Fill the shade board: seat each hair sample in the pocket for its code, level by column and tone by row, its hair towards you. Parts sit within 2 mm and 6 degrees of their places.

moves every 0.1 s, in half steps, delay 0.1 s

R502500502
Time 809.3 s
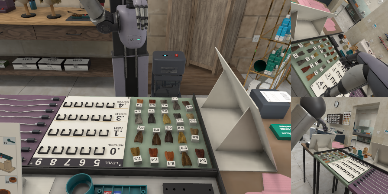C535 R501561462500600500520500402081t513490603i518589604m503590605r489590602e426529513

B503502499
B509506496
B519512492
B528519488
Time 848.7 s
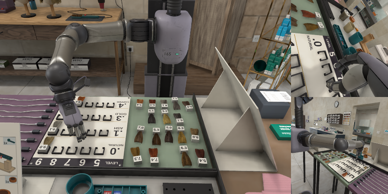C535 R456625376497600506555506417034t513516604i520562605m505563605r491534555e432573464

R660498564495420497500e505506489
R657504569495418495500
R651512572497418494500
R637524570497424494500
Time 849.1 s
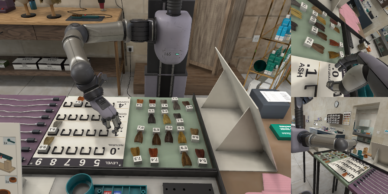C535 R480626385497600502584503446034t513516604i520562605m505563605r491534555e433574462

R618536562499432494500
R588540550499448496500
R562538536499462496500
R535524521
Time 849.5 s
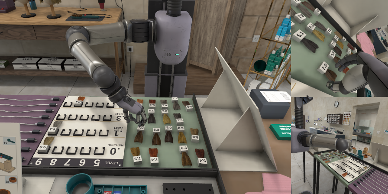C535 R497631394499600500598501478034t513516604i520562605m505563605r491534555e436575457

hold
R509504505
R505500503500498500500
R502500502
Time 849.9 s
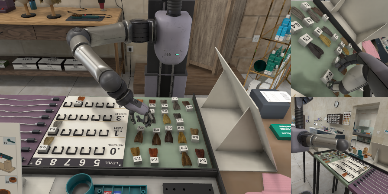C535 R500633396500600500599500485034t513516604i520562605m505563605r491534555e436576456

hold
hold
R502514502
R502528502
R502536502
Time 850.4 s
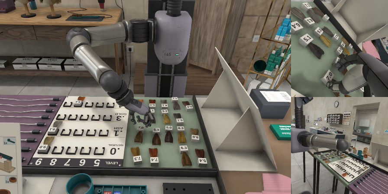C535 R500634396500600500599500485034t513516604i520562605m505563605r491534555e436576456

R500534500t500504500i500496500m500495500
R500524500t500505500i500495500
Rt500505500m500494500
R502506502t500504500i500495500m500494500
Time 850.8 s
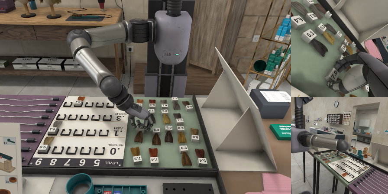C535 R500639396500600500599500485026t513519604i520558605m505559606r491534555e437577456

Rt500504500i500495500m500494500
Rt500499500i500497500m500500499
Rt500505499i500499500m500498499
Rt500507498i500499499r500500498
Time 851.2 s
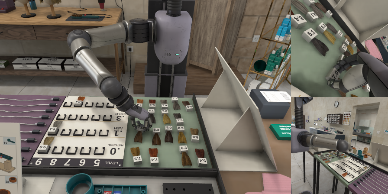C535 R500639396500600500599500485024t513519605i520555606m505556605r491534555e437577455

Rt500508498m500496499
R502498502i500498499r500500497
R502488502
R502474500i500497500r500500498
R502454498500502500500e497494505
